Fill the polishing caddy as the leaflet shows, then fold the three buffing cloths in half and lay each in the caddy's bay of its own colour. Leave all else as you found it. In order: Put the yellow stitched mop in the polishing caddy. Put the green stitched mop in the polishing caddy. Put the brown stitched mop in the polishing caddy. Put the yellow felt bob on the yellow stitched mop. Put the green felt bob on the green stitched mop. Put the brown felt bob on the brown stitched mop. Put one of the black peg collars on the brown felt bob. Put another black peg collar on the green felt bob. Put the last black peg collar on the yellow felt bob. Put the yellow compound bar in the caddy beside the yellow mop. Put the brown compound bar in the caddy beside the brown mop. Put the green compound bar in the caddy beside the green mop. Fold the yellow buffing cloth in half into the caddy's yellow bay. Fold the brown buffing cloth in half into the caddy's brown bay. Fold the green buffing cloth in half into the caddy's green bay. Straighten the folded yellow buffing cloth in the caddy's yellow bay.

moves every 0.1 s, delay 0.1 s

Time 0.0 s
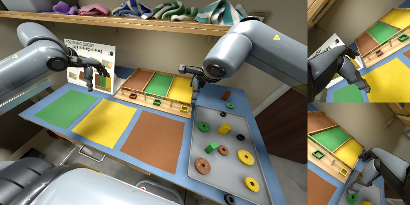C547 R545575338501600500530500595096t517487622i529606624m506607625r482607621e613543270 L434571356499600500471500404096t517513622i529394623m506393625r482393621e375551263 E517547

hold
L497500499
L491500497
L483501494
L476501492
L469501490
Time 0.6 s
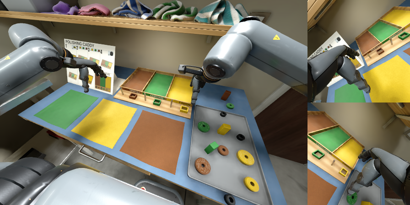C547 R545575338501600500530500595096t517487622i529606624m506607625r482607621e613543270 L429571354500600500471500404096t517513622i529394623m506393625r482393621e375554260 E517547

L465501489
L464501489
L464502489e502512482
L464502489
L463501488
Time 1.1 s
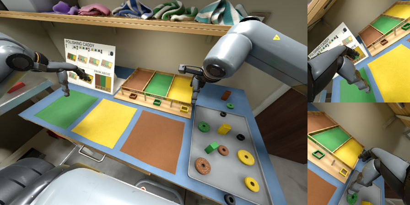C547 R545575338501600500530500595096t517487622i529606624m506607625r482607621e613543270 L410572348500600500471500404096t517513622i529394623m506393625r482393621e376564250 E517547

L463501488
L463502489
L466501489500500500500
L469501490
L475501492e501500493
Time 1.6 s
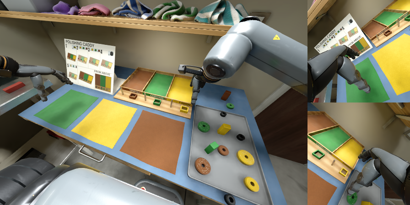C547 R545575338501600500530500595096t517487622i529606624m506607625r482607621e613543270 L389573341500600500471500404096t517513622i529394623m506393625r482393621e378571242 E517547

L482501494
L490500497
hold
hold
L500500500
hold
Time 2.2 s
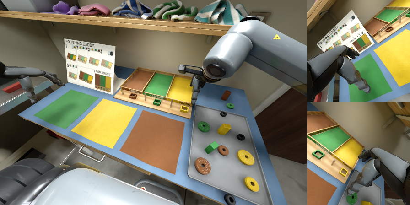C547 R545575338501600500530500595096t517487622i529606624m506607625r482607621e613543270 L383574339500600500471500404096t517513622i529394623m506393625r482393621e378571240 E517547

hold
Rr500498500
Rr502475501
Rr505446485
Rr504441460
Rr502461446
Rr501486465
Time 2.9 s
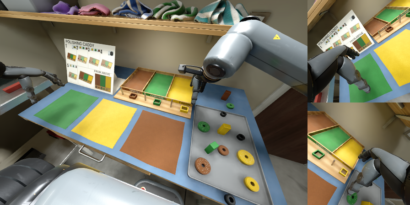C547 R545575338501600500530500595096t517487622i529606624m506607625r487546595e613543270 L383574339500600500471500404096t517513622i529394623m506393625r482393621e378571240 E517547

hold
Rr500500495
E503500
E518497
E545492
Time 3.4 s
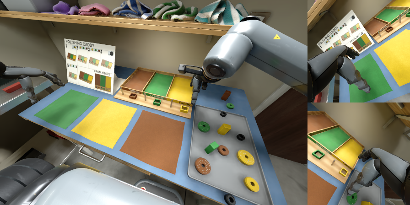C547 R546575338501600500531500595096t517487622i529606624m506607625r487540567e613543269 L384574340500600500470500404096t517513622i529394623m506393625r482393621e378571241 E517547

E578486
E609480
E633476
E646474
E647474
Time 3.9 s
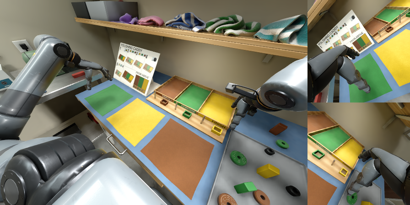C541 R590576302500600499573500569096t517487622i529606624m506607625r487540567e616545209 L450575382500600500428500431096t517513622i529394623m506393625r482393621e397572298 E546542

E636475
E615479
E585485
hold
hold
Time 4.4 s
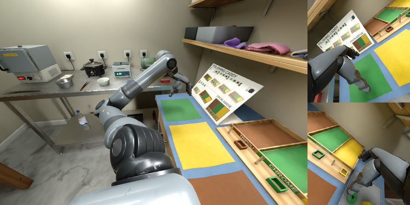C535 R614578232500600499599500511096t517487622i529606624m506607625r487540567e579547142 L550577380500600500401500488096t517513622i529394623m506393625r482393621e457574345 E583535

hold
hold
hold
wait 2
R500499500 L500499500
R500495500e500495500 L500495500e500495500
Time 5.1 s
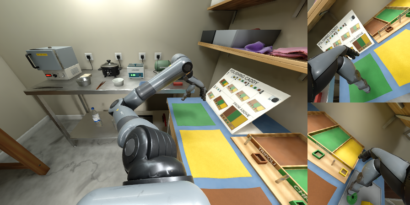C534 R614578227500600499600500506096t517487622i529606624m506607625r487540567e575547138 L557577378500600500400500492096t517513622i529394623m506393625r482393621e462575347 E586534

R500488500e500487500 L500487500e500488500
R500480500e500481500 L500480499e500482500
R499475499e500478500 L499475499e501479501
R499475499e500478500 L500475500e501479501
R500479500e500479500 L500479500e500479500
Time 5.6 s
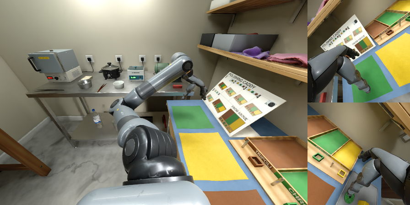C534 R614577226500600499600500506096t517487622i529606624m506607625r487540567e575547138 L557576378500600500400500492096t517513622i529394623m506393625r482393621e463575347 E586535

R501481500e500480500 L500481500e500480500
R500481500e500481500 L500481500e500481500
R500481500e500481500 L500481500e500481500
R500481500e500481500 L500481500e500481499
R500482500e500481500 L500482500e499480499
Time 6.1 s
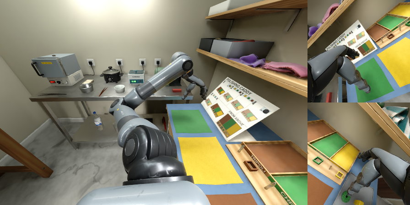C534 R614577226500600499600500506096t517487622i529606624m506607625r487540567e575546139 L557576378500600500400500492096t517513622i529394623m506393625r482393621e463574347 E586535

R500487500e500483499 L500487500e497482498
R500494500 L500494500
hold
hold
hold
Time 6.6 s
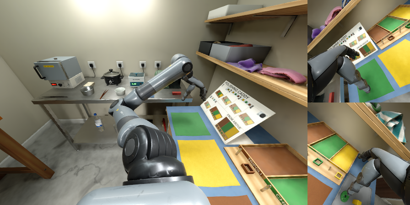C534 R614578227500600499600500506096t517487622i529606624m506607625r487540567e575547138 L557578378500600500400500492096t517513622i529394623m506393625r482393621e462574347 E586534

hold
hold
B493500500
B481500500
B467500500
B455500500
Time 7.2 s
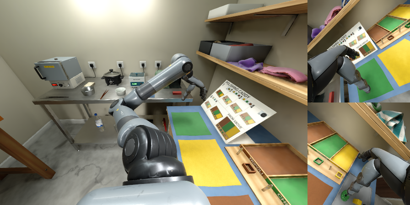C534 R614579227499600499600501506096t517487622i529606623m506607625r487540567e571547138 L556578378499600500400499492096t517513622i529394623m506393625r482393621e458574347 E586534

B445500501
B440500501
B440500501
B444500500
B451500500
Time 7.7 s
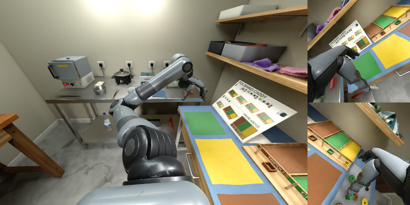C534 R614578227500600499600500506096t517487622i529606623m506607625r487540567e572547138 L557577378500600500400500492096t517513622i529394623m506393625r482393621e460574347 E586534

B462500500
B475500500
B489500501
B498500505
B501500513
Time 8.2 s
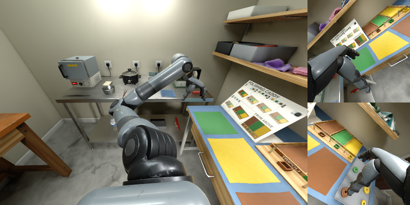C534 R614578227500600499600500506096t517487622i529606623m506607625r487540567e576547139 L557577378500600500400500492096t517513622i529394623m506393625r482393621e463575347 E586534

B501500524
L496499501 B500500535
B500500545
R498499502 B500500553
B500500560
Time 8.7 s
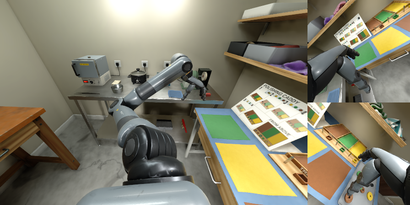C534 R614578227500600499600500506096t517487622i529606623m506607625r487540567e577547140 L557577378500600500400500492096t517513622i529394623m506393625r482393621e460575346 E586534

B500500565
R500500500 L499500500 B500500571
B500500576
B500500579
L499500500 B500500581
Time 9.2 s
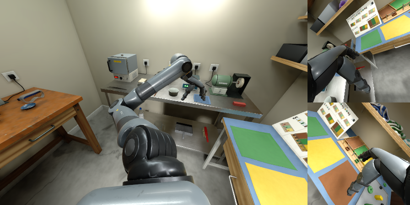C534 R614578227500600499600500506096t517487622i529606623m506607625r487540567e578547141 L556577378500600500400500492096t517513622i529394623m506393625r482393621e459575346 E586534

R500500500 B500500581
B500500580
B500500577
B500500574
B500500569
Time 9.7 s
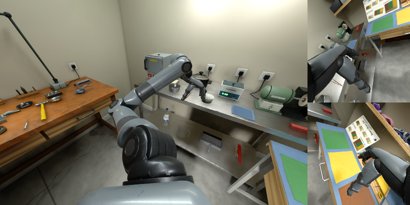C534 R614578227500600499600500506096t517487622i529606623m506607625r487540567e577547141 L556577378500600500400500492096t517513622i529394623m506393625r482393621e459575346 E586534

B500500563
B500500555
L501499499 B500500547
B500500537
R500500498 L501500499 B500500528
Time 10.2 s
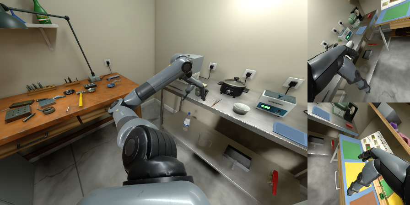C534 R614578227500600499600500506096t517487622i529606623m506607625r487540567e576547140 L556577378500600500400500492096t517513622i529394623m506393625r482393621e461575346 E586534

L501500499 B500500518
B500500508
L501499499 B504500501
B514500499
B527500499
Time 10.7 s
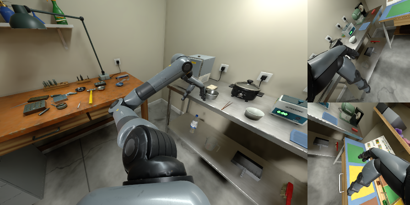C534 R614578227500600499600500506096t517487622i529606623m506607625r487540567e575547138 L557577378500600500400500492096t517513622i529394623m506393625r482393621e463575347 E586534

R505502500 B539500500
B549500500
B557500500
B562500500
B563500500
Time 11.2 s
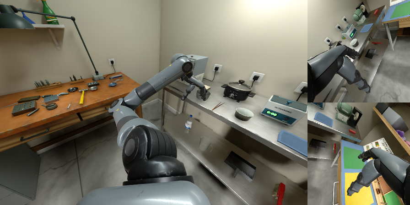C534 R614578227500600499600500506096t517487622i529606623m506607625r487540567e578547139 L557577378500600500400500492096t517513622i529394623m506393625r482393621e466575347 E586534

B564500500
B562500499
B557500499
B549500500
B540500500
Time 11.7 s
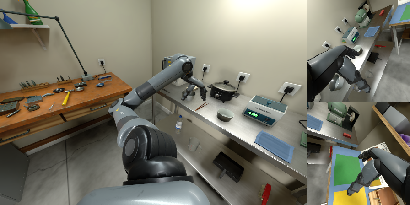C534 R614578227500600499600500506096t517487622i529606623m506607625r487540567e574547138 L557577378500600500400500492096t517513622i529394623m506393625r482393621e462574347 E586534

B530500500
B518500500
B506500499
B500500494
B499500484
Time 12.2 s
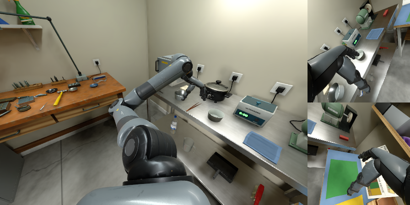C534 R614579227499600499600501506096t517487622i529606623m506607625r487540567e574547138 L556577378499600500400499492096t517513622i529394623m506393625r482393621e461574347 E586534

B500500473
R502501498 L504500499500501500500 B500500462
L504500498 B500500454
L501500498 B500500446
R499499499 B500500440
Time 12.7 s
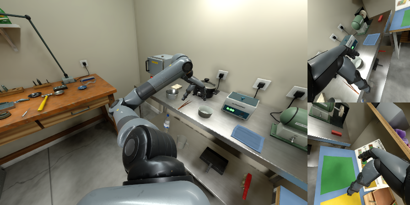C534 R614578226500600499600500506096t517487622i529606623m506607625r487540567e572547136 L557577378500600500400500493096t517513622i529394623m506393625r482393621e465575347 E586534

B500500434
R500500499 L501500500 B500500428
B500500424
B500500421
L500499499 B500500419
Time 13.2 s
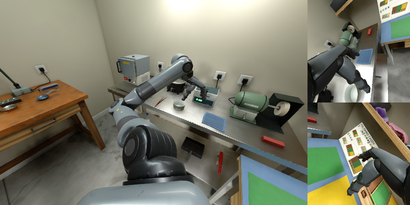C534 R614578226500600499600500506096t517487622i529606623m506607625r487540567e571547135 L557577378500600500400500493096t517513622i529394623m506393625r482393621e466574348 E586534

B500500418
B500500419
B500500422
B500500426
B500500431
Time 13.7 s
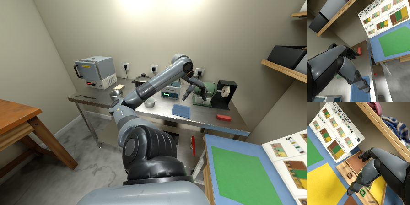C534 R614578226500600499600500506096t517487622i529606623m506607625r487540567e572547136 L557577378500600500400500493096t517513622i529394623m506393625r482393621e466574348 E586534

B500500436
L499500500 B500500443
L499500500 B500500451
R500500501 B500500460
L499500501 B500500469
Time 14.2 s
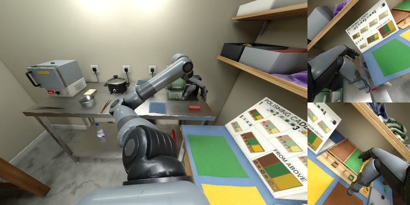C534 R614578226500600499600500506096t517487622i529606623m506607625r487540567e574547138 L557577378500600500400500493096t517513622i529394623m506393625r482393621e463574347 E586534

L498500501 B500500479
B500500488
R500500501 L499500501
hold
hold
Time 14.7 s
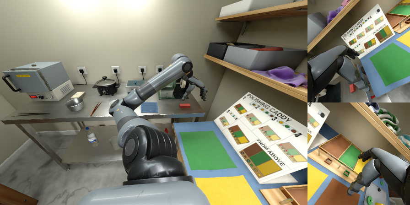C534 R614578226500600499600500506096t517487622i529606623m506607625r487540567e575547138 L557577378500600500400500493096t517513622i529394623m506393625r482393621e462575347 E586534

hold
hold
hold
E490501
E470504
E443509
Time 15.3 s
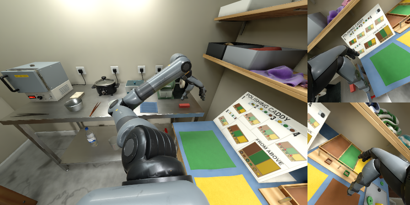C535 R614578231500600499599500510096t517487622i529606623m506607625r487540567e578547141 L551577380500600500401500489096t517513622i529394623m506393625r482393621e458575345 E583535

E414513
E388517
E365521
E348524
E336525
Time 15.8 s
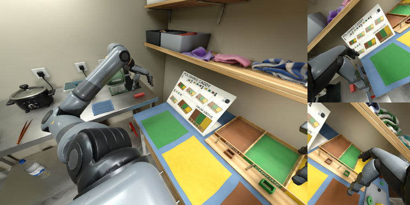C540 R594576297500600499576500565096t517487622i529606623m506607625r487540567e615545203 L457576384500600500424500435096t517513622i529394623m506393625r482393621e400573302 E549540

E330526
E331526
E339525
E353523
E372520
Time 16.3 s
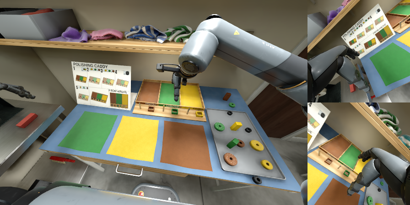C547 R517574346501600500505500600096t517487622i529606623m506607625r487540567e600543298 L360573306500600500496500400096t517513622i529394623m506393625r482393621e380571209 E502547

E397516
E425511
E455507
hold
hold
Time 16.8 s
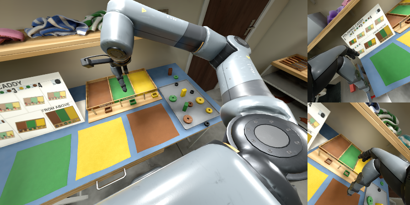C551 R463573343501600500459500591096t517487622i529606623m506607625r487540567e560542337 L342572236500600500542500409096t517513622i529394623m506393625r482393621e404569158 E475552

hold
hold
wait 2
R506501502501500500500
R514502504502501501500
R524504506502502501500t500505502i500498501m500498501r500500499
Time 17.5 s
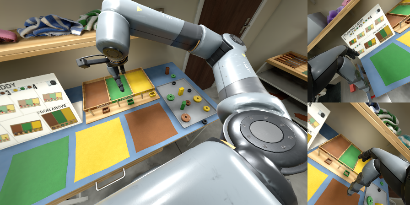C552 R463573343501600501457500590096t517487622i529606623m506607625r487540567e559542338 L342572233500600500543500410096t517513622i529394623m506393625r482393621e406569157 E474552

R532506508503502501500t500502501m500498500
R537507511504502501500t500504501m500498500
R540507512504503502500t500511503i500494502m500493500r500500498
R542507512504503502500t500502501i500498501m500501500r500500501
R542507511505503502500m500499500r500500501
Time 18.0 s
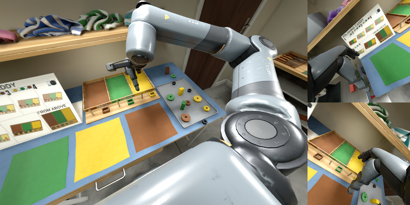C552 R482577348498600508462492592090t517495624i529602625m506602625r487540565e584540327 L342572233500600500543500410096t517513622i529394623m506393625r482393621e405569157 E474552

R542507511505503501500
R541508511504503501500t500498500i500500499m500498500
R541508512504503501500t500503501m500499500
R542507512504503502500t500502500i500500499m500498499
R542507512504503502500t500503501m500499500
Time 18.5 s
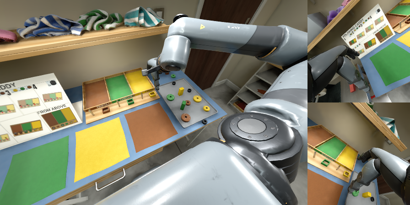C552 R505581355496598517467483593090t517493624i528597626m506602625r487540567e604526303 L342572233500600500543500410096t517513622i529394623m506393625r482393621e405569157 E474552

R542507512505503502500t500511502i500499500m500495500r500500498
R541507512505503502500t500500499i500502498m500498500r500500501
R541507512504503501500t500506501m500496500r500500499
R541507513504503501500t500495499i501507498m500499500r500500501e499483465
R542508513505503502500t500498499i500504498m500498500
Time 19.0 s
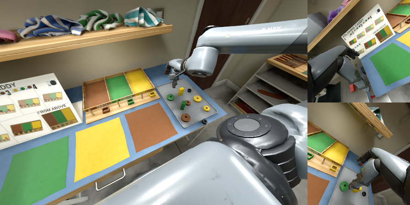C552 R528585361494597525472474592080t517499625i528594627m506598625r487540566e606511279 L342572233500600500543500410096t517513622i529394623m506393625r482393621e405569157 E474552

R542508512505503502500i500503498m500499500
R541507512505503502500t500501499i500503498m500498500
R538507511504503501500i500504498m500499500
R534506510503503501500i500504498m500499500
R526505508503503501500t500502500i501508498m500499500
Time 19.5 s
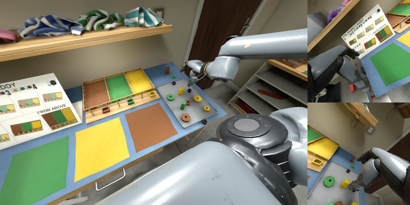C552 R549588368492594534478465591080t517498624i528594627m506596625r487540567e604507268 L342572233500600500543500410096t517513622i529394623m506393625r482393621e405569157 E474552

R517503505t500509501i501504499m500495500r500500498
R508501502t500499500i500503498m500499500r500501500
Rt500498500m500501500r500500501
R500500500i500499499r500500501
Rt500499500i500501500m500501500
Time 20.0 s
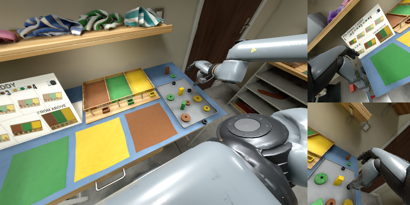C552 R556590370492593536480463591079t517500624i528597625m506594625r487541566e605507267 L342572233500600500543500410096t517513622i529394623m506393625r482393621e405569157 E474552

Rt500499500i500498500
R499500500500500501500
R498500499500501502500
R496501498498502504500
R493501497496503507500
